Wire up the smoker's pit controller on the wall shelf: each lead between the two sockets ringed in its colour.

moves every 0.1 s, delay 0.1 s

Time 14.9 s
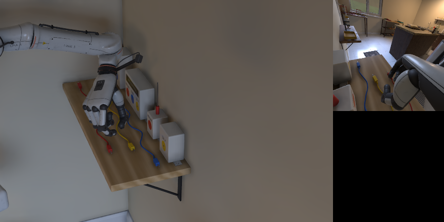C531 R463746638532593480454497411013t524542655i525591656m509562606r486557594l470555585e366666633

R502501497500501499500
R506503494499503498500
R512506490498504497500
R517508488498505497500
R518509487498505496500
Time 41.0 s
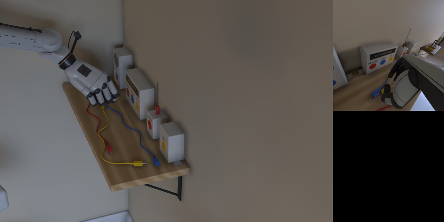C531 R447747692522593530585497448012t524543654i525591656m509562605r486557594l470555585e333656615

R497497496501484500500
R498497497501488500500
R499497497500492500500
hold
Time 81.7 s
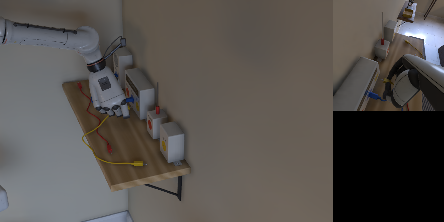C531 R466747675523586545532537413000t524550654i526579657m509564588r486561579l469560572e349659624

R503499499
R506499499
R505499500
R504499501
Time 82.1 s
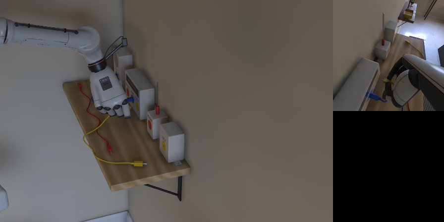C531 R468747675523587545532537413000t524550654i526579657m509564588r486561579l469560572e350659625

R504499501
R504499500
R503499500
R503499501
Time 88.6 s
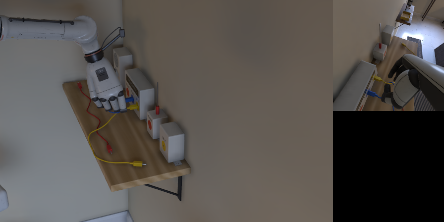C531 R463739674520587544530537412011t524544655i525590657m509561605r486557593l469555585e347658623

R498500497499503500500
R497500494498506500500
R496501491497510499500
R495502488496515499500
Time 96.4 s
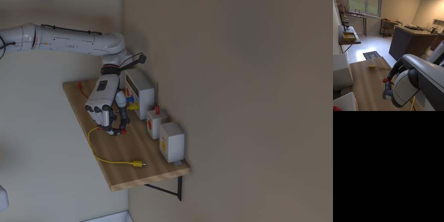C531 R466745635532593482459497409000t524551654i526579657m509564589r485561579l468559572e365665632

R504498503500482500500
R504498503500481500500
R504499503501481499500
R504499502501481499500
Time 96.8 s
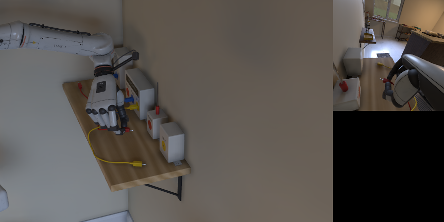C531 R468745637536593492487497401000t524551654i526579657m509564589r485561579l468559572e357662628

R504499502500482500500
R505499503500482500500
R507500504500481500500
R508502505501482499500
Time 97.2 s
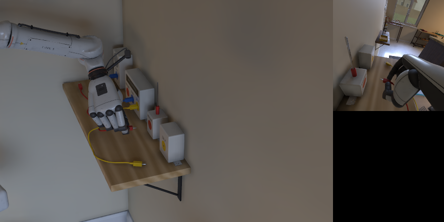C531 R471745639537593502516496401000t524551654i526579657m509564589r485561579l468559572e350659624

R511503507501485499500
R513503507500489500500
R512503505500493500500
R508502503t503514493i503486492
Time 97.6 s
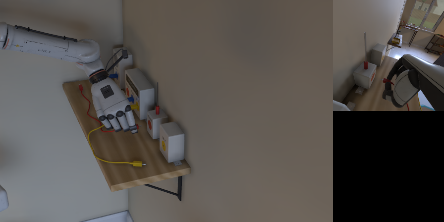C531 R476747643536593509533496406000t524551654i526579657m509564589r485561579l468559572e350659623

R504500501t503515493
Rt503514493
Rt502509496i501490495r500501499l500501499
Rt502507497i501493496
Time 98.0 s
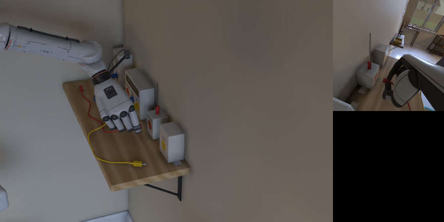C531 R478747643536593509533497406000t524550654i526579657m509564589r485561579l468559572e351659623

Rl501500500
hold
hold
R502499501
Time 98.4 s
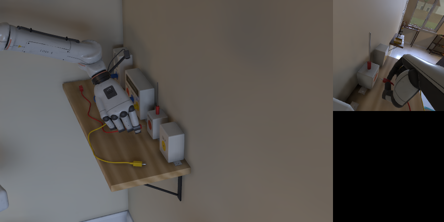C531 R478747643536593509533497406000t525550654i526579657m509564589r485562579l468560572e351659623

R505499501
R505500501
R504500501
R504499501
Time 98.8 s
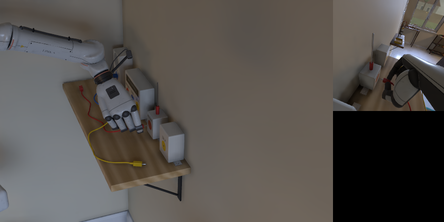C531 R480747644536593509533497406000t525550654i526579657m509564589r485562579l468560572e353660624

R504499501
R504499501
R504499501
R503499501
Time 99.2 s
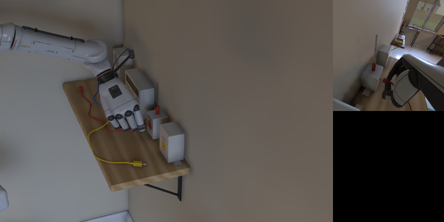C531 R482747645536593509533497406000t525550654i526579657m509564589r485562579l468560572e354660625

R502499501
R501499500500499499500
R501499500t502509496i502491495
Rt502511495i502489494
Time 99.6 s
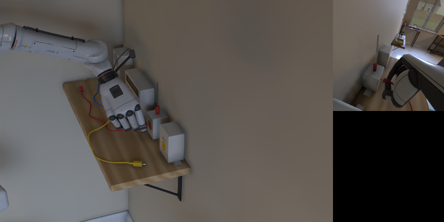C531 R482747645536593510534496406000t524550654i526579657m509564589r485562579l468560572e355660625

Rt502513495i502488494
Rt503517492i503484491m500499501r500499501l501500501
Rt504525487i505477485
R501500500t505526486i506476484
Ri506475484
R502500501t505526486
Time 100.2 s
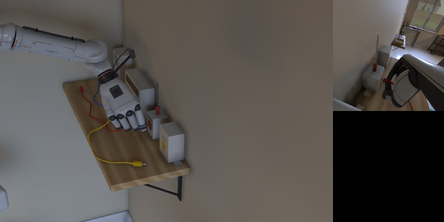C531 R482747645537593510534496406000t524551654i526579657m509564589r486561580l469559572e355660625

hold
R502499501
hold
R503500501
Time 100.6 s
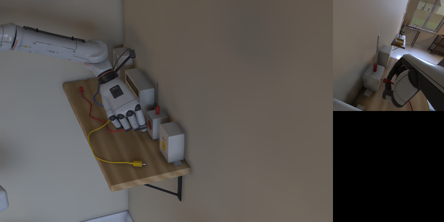C531 R483747645537593510534496406000t524551654i526579657m509563589r486561580l469559572e355661625

R504500502500502499500
R505500502500504499500
R504501502500505500500
R505500503500505500500
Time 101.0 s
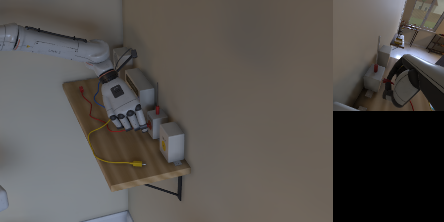C531 R484747646538592508529497404000t523551654i526580657m509564589r486561580l469559572e357661627

R506500503500504500500
R507501503500503500500
R507501503
R506500502
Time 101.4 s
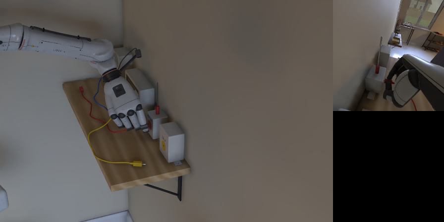C531 R485747646538592506524497403000t522552653i526580657m509564589r486561580l469559572e360663628

R505499502
hold
R505498502
R504497502
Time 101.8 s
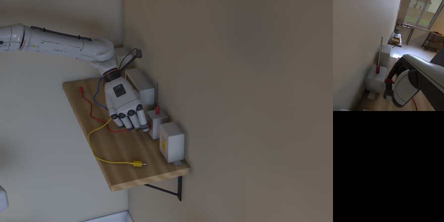C531 R485747646538592506524497403000t522552653i526580657m509564590r486561580l469559572e360663629

R503498501
R501498500
hold
Rt509525487i506474483m500501499r500501499
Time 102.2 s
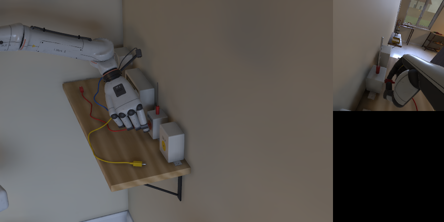C531 R485747646538592506524497403000t522552653i526580657m509564589r486561580l469559572e360663628

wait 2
Rt505513494i503486492
Rt499500500i500499500m500499501r500499500
Rt500499500i500501500
Rt500498500i500502500
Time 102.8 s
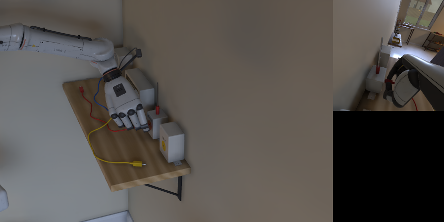C531 R485747646538592506524497403000t521550654i526581658m509564589r486561580l469559572e360663628

Ri500502499
R499500500t501498500i500502500
Rt502494500i499506499m500499506r500499502l501497503
Rm500499508r500497509l501497505
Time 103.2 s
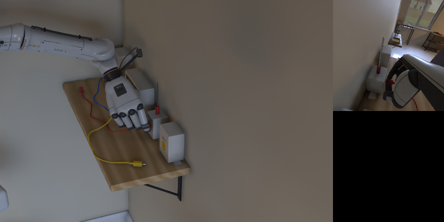C531 R486747647538592506524497403005t522547654i525585657m509563591r486560581l469558573e360663629

Rt501498501m499500509r500499507l501498508
Rt501501501m499500508r500499503l501499506
Ri500499500m500500503r500500503l500499505
Ri500499500m500500503
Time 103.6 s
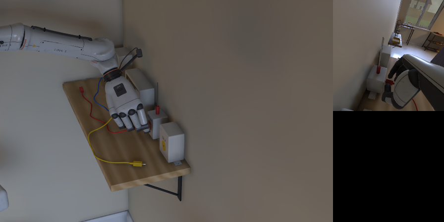C531 R486747647538592506524497403009t524545655i525589657m509562601r486558588l470556582e360663629

Rm500500503r500500503l500500503
Rr500500503l501500502
R499499499500499500500m500500503
R497500498500498500500m500500502r500499502
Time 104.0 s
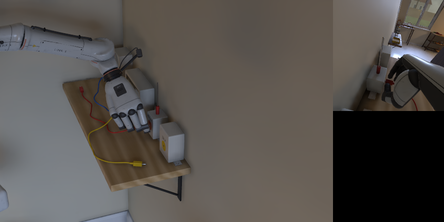C531 R486747647538592506524497403008t524546655i525588657m509562604r486558592l470555584e360663629

R494500497500497500500
R492500496500495500500r500499501
R491500496500494500500
R490500496500494501500
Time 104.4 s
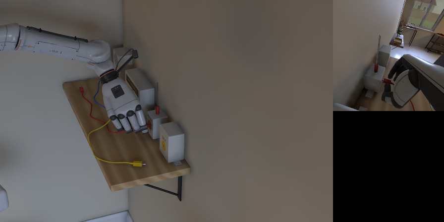C531 R483748645537592509531497405008t524546655i525588657m509562605r486557593l470555585e356661626

R491500496500495501500
R493500497500496500500
R496500498
hold
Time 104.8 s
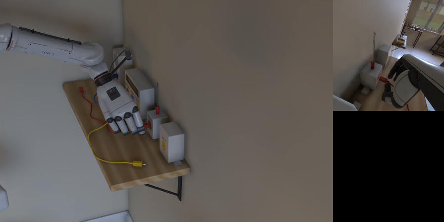C531 R480748644536592511537496407008t524546655i525588657m509562605r486557594l470555585e352659624

hold
Rt500502500i500497500
Rt500505500i500495500
Ri500495500
Rt500504500i501495500
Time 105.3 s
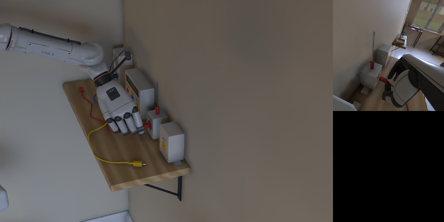C531 R480748644536593511537497407002t524550655i525584657m509562605r486557594l470555585e352659624

Ri501495500
Rt500503500i500494500
Rt500503500i500494500
Rt500504500i500494500
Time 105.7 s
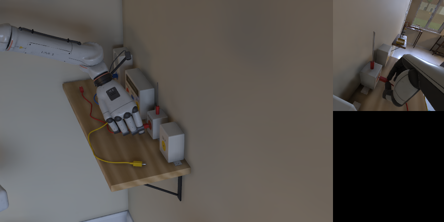C531 R480748644536593511537497407000t524552655i526578658m509562605r486557594l470555585e352659624

Rt500505499i500499499
Rt501504498i501495497m500500499r500500499l500500499
Rt502507496i502491495m500500496r500500496l501501497
Rt502507496m500499495r500500496l501501496
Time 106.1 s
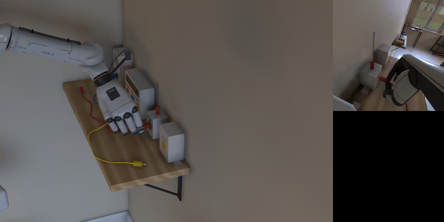C531 R480748644536593511537497407000t524553656i526578658m509562604r486557592l470556583e352659624

Rt501507496i501492496m500500495r500500496l501501496
Rt501508496i501491496m500500495r500500496l501501496
Rt501507496i501492496m500500496r500500496
Rt501507497m500500496r500501496l500501497
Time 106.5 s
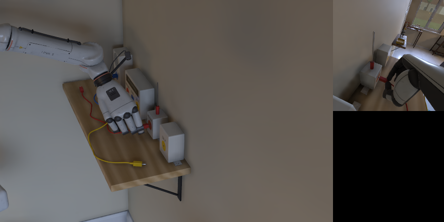C531 R480748644536593511537497407000t524553656i526578658m509562598r486557587l470557579e352659624

Rt502508496i502491495m500500496r500501496l500500497
Rt502510495i502490494m500500496r499501496l500501497
R501499501t502511495i502489494m500500496r499501497l500501497
R503499501t502512494i503488493m500501497r499502498
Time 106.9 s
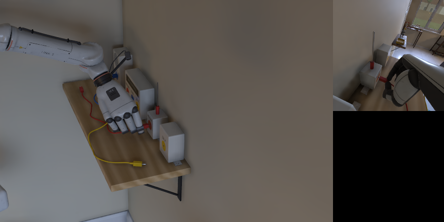C531 R480748644536593511537497407000t524553656i526578658m509562592r486558582l470558574e352660624

R505499502t502513493i503487492m500502498r500502498l500501498
R507499503m500502498
R509499504r500502499
R510499505i502486492
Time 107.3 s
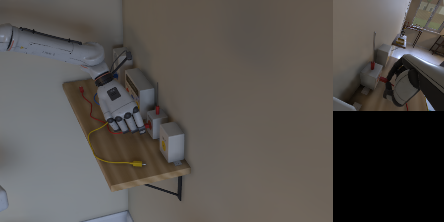C531 R481748644536593511536497407000t522553655i527578658m509564589r486560580l469559572e353660624

R509499504
R509498504
R504500502
R501500501
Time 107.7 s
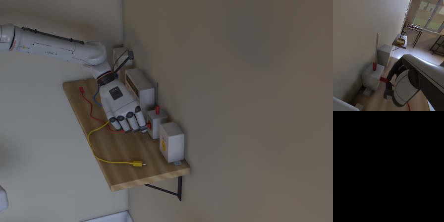C531 R482748645536592511536497407000t521553655i527577657m509564589r486561580l469559572e354660625

R499500500
R497500500
R497500500
hold
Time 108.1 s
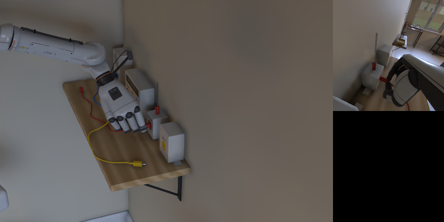C531 R481748645536592511537497407000t524553655i527577657m509564589r486561580l469559572e353660624

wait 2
Rt502513494
Rt501508496i500494496m500499504r500499502l501499502
R499499500t500498499i499505499m500497510r500497509l501499505
Rt500491501i498512500m500499509r500498507l502496508
Rt500489501i498513500m499500506r500498510l501498509
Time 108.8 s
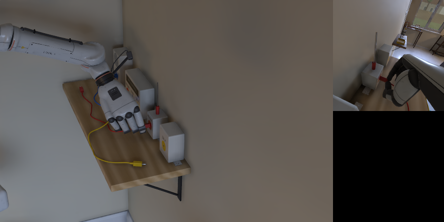C531 R481748645536593511537497407000t524553655i526578656m509562594r486559583l469558575e353660624

Rt500493500m499500503r500499507l500499506
Ri500502500m500500503r500499504l500500503
Rm500500503r500500501l500500502
Rm500500503l500500501
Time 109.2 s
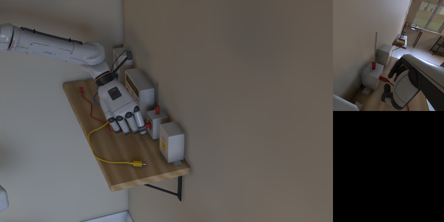C531 R481748645536593511537497407011t524543655i525590656m509562602r486557593l470556585e353660624

R499499499m500500503
Rm500500503
R498499499
R498499499
R497496499
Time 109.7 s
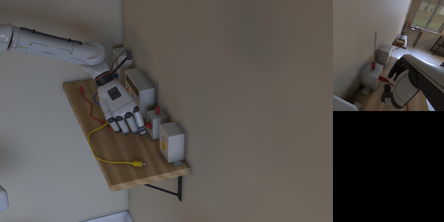C531 R481748644536593511537497407011t524543655i525590656m509561605r486557593l470556585e352660624

R496493498
R493487497
R490482496
R489483496
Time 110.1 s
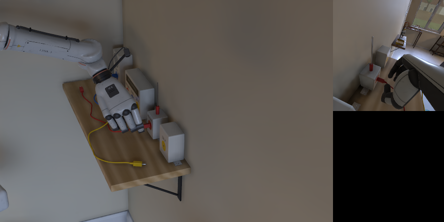C531 R478743643536592511537497407011t524543655i525590656m509561605r486557593l470556585e349659622

R491489497
R495495499
hold
hold
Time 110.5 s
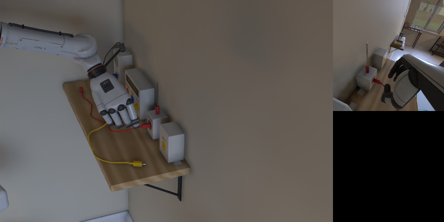C531 R476740643536592511537497407011t524543655i525590656m509561605r486557593l470556585e346658621

hold
R500499499
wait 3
R498501493500502500500
R497503484500505500500
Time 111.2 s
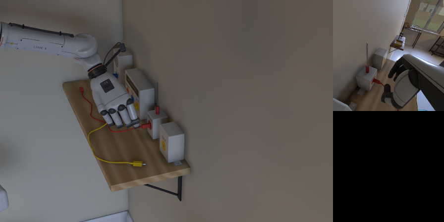C531 R476740641536593511536496407011t524543655i525590656m509561605r486557593l470556585e346658621

R496506471500508500500
R495508461500511500500
R493509456500514500500
R493509455500515500500
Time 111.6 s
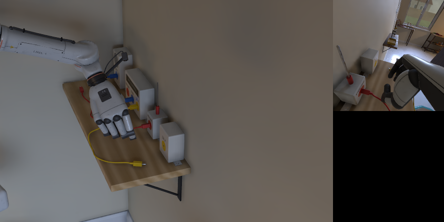C531 R475743628537593506523497403011t524543655i525590656m509561605r486557593l470556585e346658620

R494509457499514500500
R495508462499512501500
R496506473499509501500
R497503484499505500500
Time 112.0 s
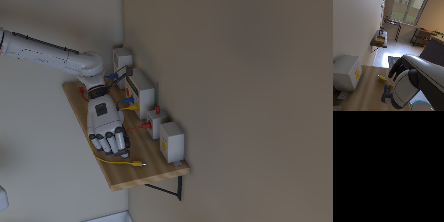C531 R473747609537593499503498400011t524543655i525590656m509561605r486557593l470556585e348658618

R498501493
hold
R500499501500501500500
hold
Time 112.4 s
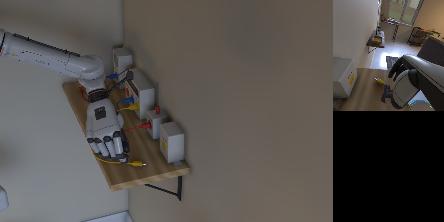C531 R472748607537593498501497400011t524543655i525590656m509561605r486557593l470556585e349658618

hold
hold
R503501499
R508503498
R513507497
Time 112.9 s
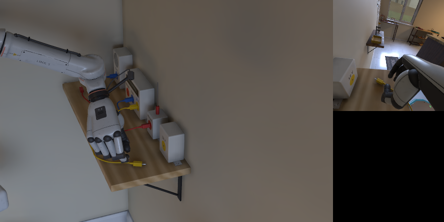C531 R473748607537593497501497400011t524543655i525590656m509561605r486557593l470556585e349658618

R515509496500501500500
R511510497
R505510498
R501509499
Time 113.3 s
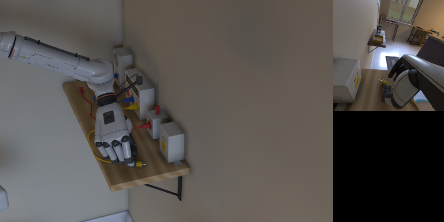C531 R479753606537593497500497400011t524543655i525590656m509561605r486557593l470556585e357660619

R500508500
R500506500
R499504500
hold
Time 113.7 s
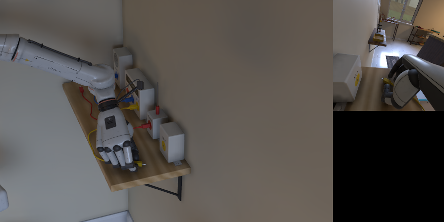C531 R480756606537593497500497400011t524543654i525590656m509561605r486557593l470556585e358661620

hold
hold
Rt499504500i500495500
hold
R499500500t500504500i501495500
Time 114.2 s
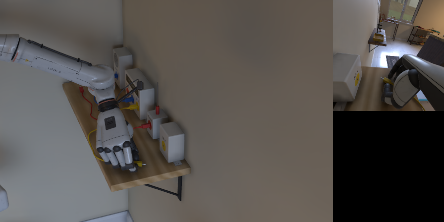C531 R480756606537593497500497400007t525546654i525586657m509561605r486557593l470556585e358661620

Rt500503500i501495500
Ri501495500
Rt500503500i500495500
Rt500503500i500495500
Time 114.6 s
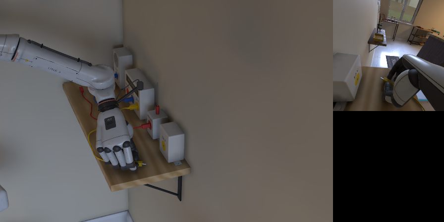C531 R480756606537593497500497400002t525549654i526582657m509561605r486557593l470556585e358661620

Rt500500499i500499499
Rt500503498i501496497m500500497r500500497l501500497
Rt500505497i501495496m500499495r500500496
Rt500502499i500497498r500500496l501501496
